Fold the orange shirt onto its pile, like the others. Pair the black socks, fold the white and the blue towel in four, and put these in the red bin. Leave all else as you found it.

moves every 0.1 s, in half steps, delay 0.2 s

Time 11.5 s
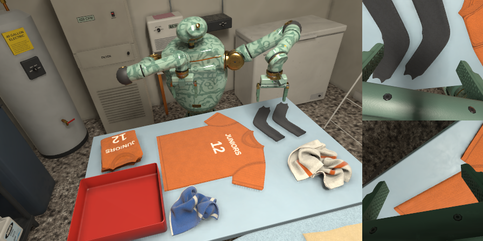C537 R486661518499600501598501482110e415616511 L592660486500600500401500517110e630597548

hold
B501498502
B504494507
L498498500 B509488515
R498500500 B513482522
B517476529
B520471535
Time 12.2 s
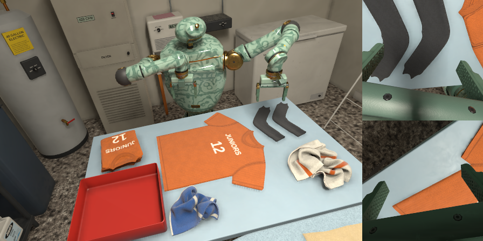C537 R485661515499600501599501486110e414616506 L592660487499600500401500513110e627597550

B523468539
B525466542
B526465544
B527464545
B526465543
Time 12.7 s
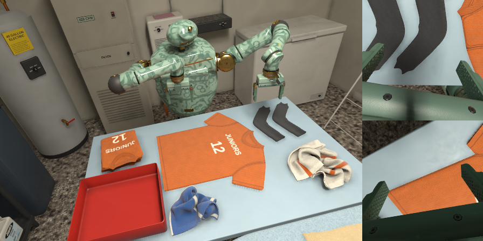C537 R479661503499600501600501500110e410616484 L589660490500600499400500499110e615597558

L500500502 B524467541
B522469538
B519473533
B516478527
B512484520
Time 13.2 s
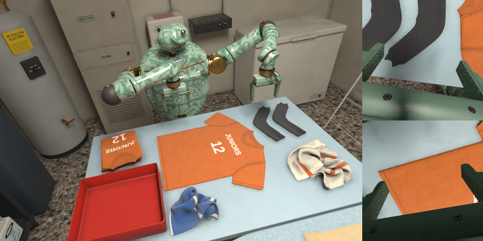C537 R475661490499600501599501515110e410616461 L586660493500600499401500485110e602597564

B507489513
hold
hold
hold
hold
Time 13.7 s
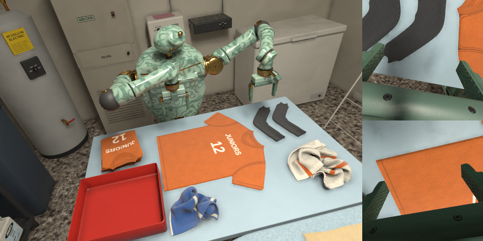C537 R474661486499600501598501519110e410616455 L585660494500600499402500481110e598597566

hold
hold
hold
R496500484500516500494 L495502486500516500494
R490502467500532500487 L489504473500532500487
R487504451500538500500 L484506461500538500500
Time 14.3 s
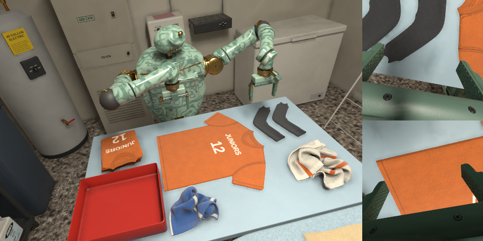C537 R474661486499600501598501518108e409616455 L585660494500600499402500482110e598597565

R486504445500540500494 L483506456500538500494
R486502441500540500500 L481506450500540500500
R483502435498538500494 L480508446500540500494
R483504429498538500500 L478508442500540500500
R482504427500540498494 L476508440498538500494
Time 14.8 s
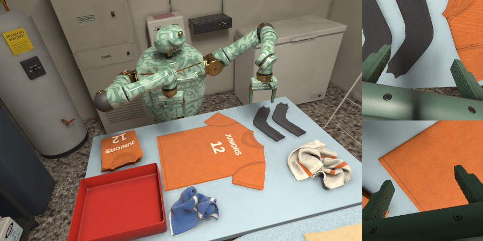C537 R471662472499600501598501483085e401618455 L580662483500600500401500517085e598596550

R482504425500540498500 L475510438498538500500
R480504426498538500493 L475510438498540500493
R482506427498538500500e486508501 L478510440500540500500
R483506429498538500494e492516499 L478512442500538500494
R483506433500538500500e494514499 L480512444498538500500
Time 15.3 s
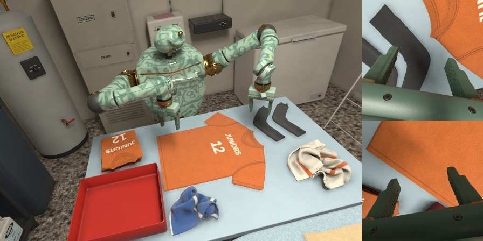C537 R466664453500600501586501449072e395619456 L574665466500600500414500551072e594594533

R485506435500540500494e494506501 L482514446498540500494
R486508441498540500500 L483514450498540500500
R489510449498538500500 L485516455498538500500
R489518455498532500500 L488520461498534500500
R489524457498528498496 L490526463500528500496
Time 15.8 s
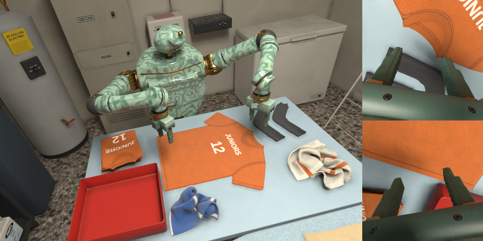C537 R463666436500600501563501422060e394622455 L569668452500600500437500578060e589597519

R490534459498524498500 L490532465500524500500e494536460
R490542461500524500500 L488538465498524500500e498546462
R492550463500522500500 L490544467498522500500e497540470
R492552465500522500496 L493544471498522500496e493534469
R492552467498524500500 L491542473500524500500
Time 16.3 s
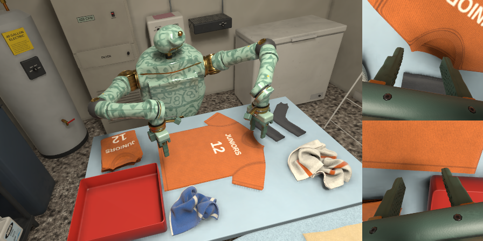C537 R460675425500600501542501409056e395628454 L566677442500600501458499591056e587606509

R493548471498524500500 L493540475500524500500
R494542477500524500500 L494536479498524500500
R494532481500522500500 L494526485498522500500
R497516490498514500500 L497514492
R500504498498504500497 L500504498500504500497
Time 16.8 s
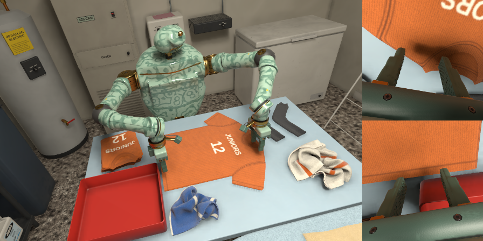C537 R458688417500600501522501402052e397635454 L564688436500600501478499598052e585613502

R500498502500500500497 L500500502500502500497
L500498502
hold
hold
hold
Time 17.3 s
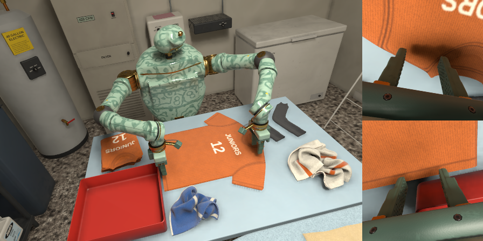C537 R458689416500600500518501402049e397636454 L564689435500600500483500598049e584614501

hold
R500496502 L498496502
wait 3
L500500502
R500504502 L502502500
R504508504 L504506500
R506510503 L506508497
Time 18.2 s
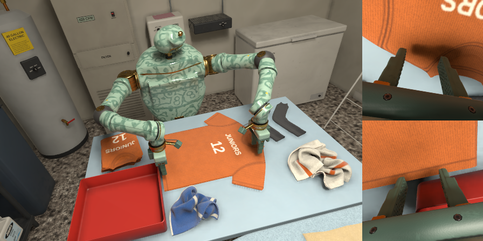C537 R458689416500600500518501402049e397636454 L564689435500600500483500598049e584614502

R506508503 L506510497
R504508504 L506508497
R504508504 L504508498
R504510504 L504508498
R504508504 L504508500
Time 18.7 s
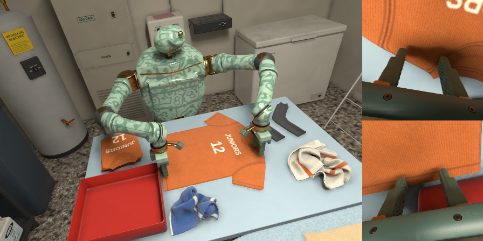C537 R460692417500600500518501402049e398637454 L566692434500600500483500598049e584615501

hold
hold
hold
R500500500 L500498500
R500502500 L500502500
R500504502 L500504500
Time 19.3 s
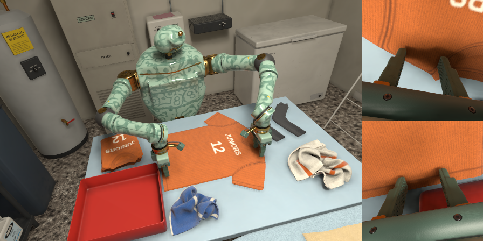C537 R460693417500600500518501402049e398638454 L566693434500600500483500598049e584616501

R500504502 L500506502
R500504500 L498504502
R500506500 L498504502
R500506500 L500504500
R498506502 L500506500
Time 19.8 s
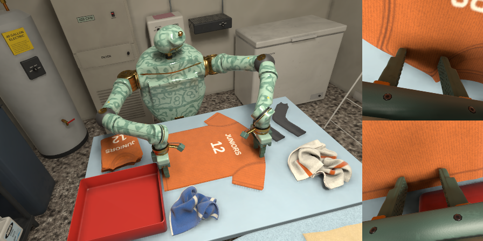C537 R461695417500600501518501402049e398639454 L566695434500600500483500598049e584617500

R498504502 L500506502
R500504502 L498506502
R500504500
hold
L500504502
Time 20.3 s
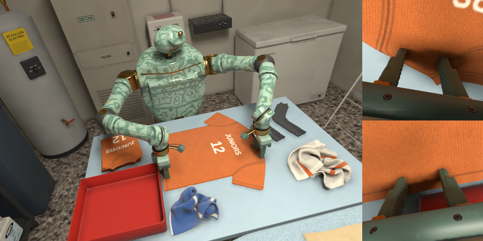C537 R461696417500600500518500402049e398640454 L566696434500600500483500598049e584617500

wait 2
R500500502
R500502502
R500504500
R500506500
R500506500
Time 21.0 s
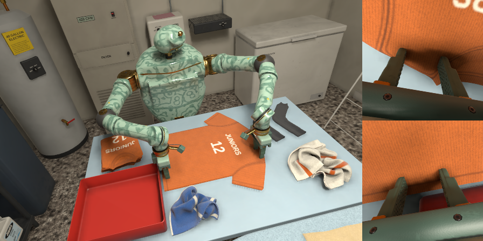C537 R460697417500600500518500402049e398640454 L566696434500600500483500598049e584617500

R500506500 L500506502
hold
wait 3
R500506500498500500496 L500506502500500500496
hold
R500504500 L500504500
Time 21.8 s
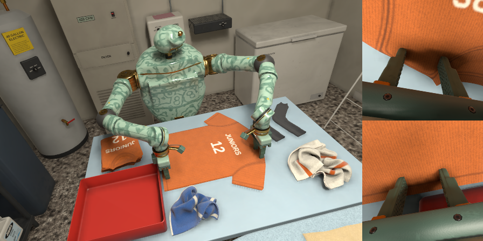C537 R461697417500600500518500402045e398640454 L566696434500600500483500598045e584617500

hold
R500506500500500500495 L500506500500500500495
hold
R500504500
hold
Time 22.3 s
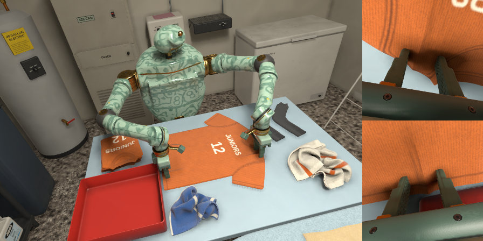C537 R461697417500600500518500402041e398640454 L566696434500600500482500598040e584617500

R500506500
L500504502
hold
L500506500
hold
hold
R500504500
hold
R500506500
hold
hold
hold
hold
hold
hold
hold
hold
hold
hold
hold
hold
hold
L500504500
hold
L500506500
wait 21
R500506500500500500494 L500506500500500500494
hold
hold
hold
R500506500500500500495 L500506502502500500495
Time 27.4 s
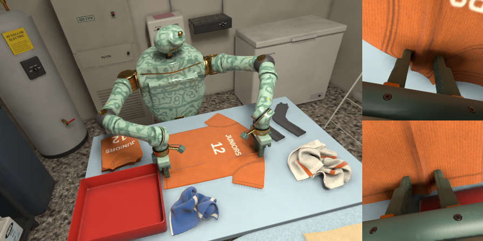C537 R461697417500600500518500402035e398640454 L566696434500600500482500598034e584617500

hold
L500506500500500500500
hold
R500506500500500500495 L500506500500500500495
hold
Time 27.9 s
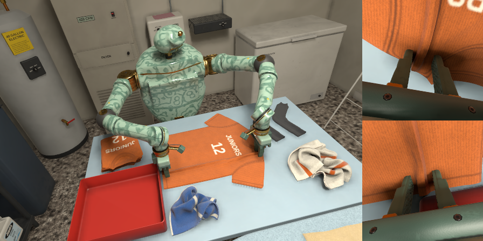C537 R461697417500600500518500402030e398640454 L566696434500600500482500598029e584617500

hold
hold
R500506500500500500495 L502506502500500500495
hold
hold
hold
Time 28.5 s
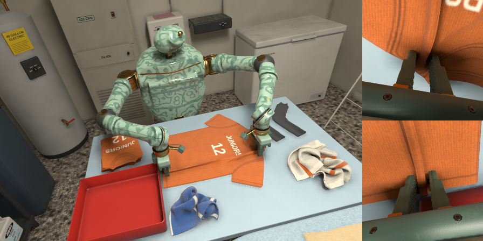C537 R461697417500600500518500402021e398640454 L566696434500600500482500598020e584617500

R498506500500500500494 L500506500502500500495
hold
L500506500500500500497
L502506502500500500492
hold
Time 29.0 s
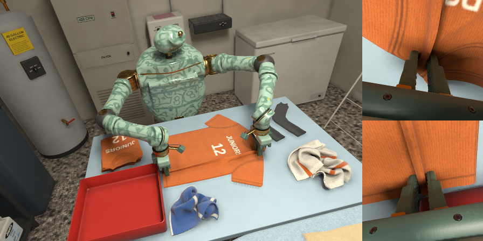C537 R461697417500600500518500402015e398641454 L566696434500600500482500598013e584617500

L502506500500500498509
hold
L500506502
R500506498500500500495 L500506502502500500495
hold
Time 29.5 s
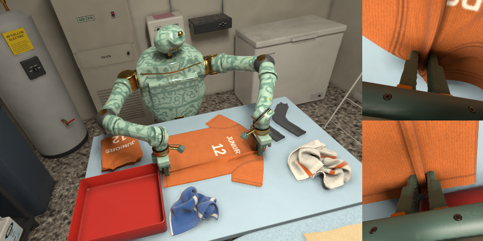C537 R461697417500600500518500402015e398641454 L566696434500600500482500598014e584617500

hold
L500506500500500500500
R498506500500500502497 L500506500500500500497
R498506500500500502504
hold
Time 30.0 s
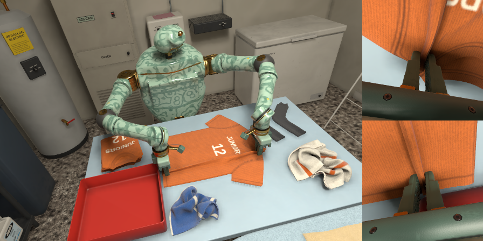C537 R461697417500600500518500402007e398641454 L566696434500600500482500598005e584617500

R500506500
R500506500500502500490
hold
R498506500500500500500
hold
hold
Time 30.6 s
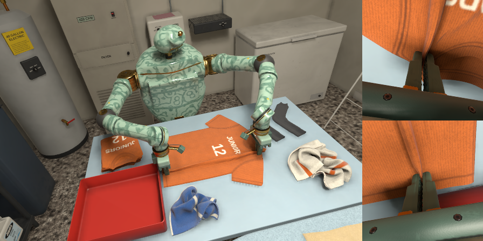C537 R461697417500600500518500402003e398640454 L566696434500600500482500598005e584617500

hold
hold
hold
hold
hold
hold
hold
hold
hold
hold
hold
hold
R500508500
hold
R500506500
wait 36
R498494500 L500496502
R498482500 L502484502
R498468500 L502470502
R500460502 L500458502
R500456502 L500456502
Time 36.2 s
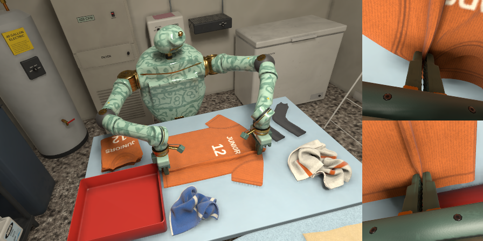C537 R460695417500600500518500402003e398638454 L567694434500600500482500598005e584616501

R500456502 L500456500
R498452500496500498500 L500454500496500498500
R498450500492500499500 L500448500492500499500
R500442500490500499500 L500442500490500499500
R500438500490500499500 L502438498490500499500
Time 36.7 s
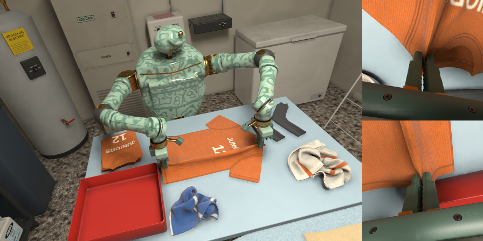C537 R460683417501600498518498402003e397631454 L567682434500600498482502598005e585609504

R500434498490500499500 L502436498490500497500
R500432498492500497500 L500432496490500497500
R502428498490500497500 L500428496490500497500e502478516
R500430498490500499500 L502430496490500499500e500476516
R500432496490500499500 L502434498490500499500e500476516
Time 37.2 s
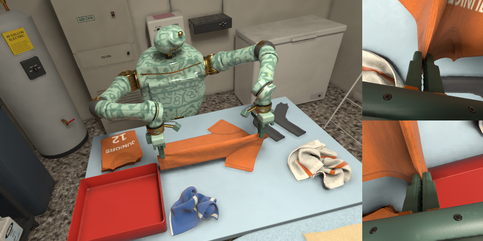C537 R460667416502599489517489402003e395621455 L567665433502599489482512598005e585602509

R502436496490500499500 L500436498490500497500e498476516
R502440498490500497500 L500440496490500497500e497480512
R500446500490500497500 L502448496492500499500
R500454498490500499500 L502454498490500499500
R500464498490500499500 L500464500490500497500
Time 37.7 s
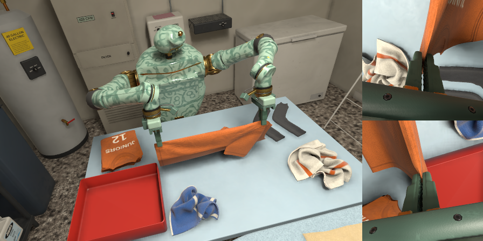C537 R461650415504598480517480404003e395612457 L567649432504598480483521596005e585596513

R500480500 L500478500
hold
hold
hold
R500498502
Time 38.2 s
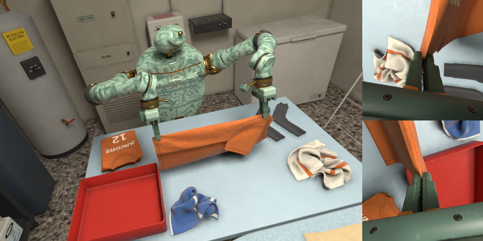C537 R461644414504597475517475405003e395610458 L567642431505597475483526595005e585594515

hold
hold
hold
hold
hold
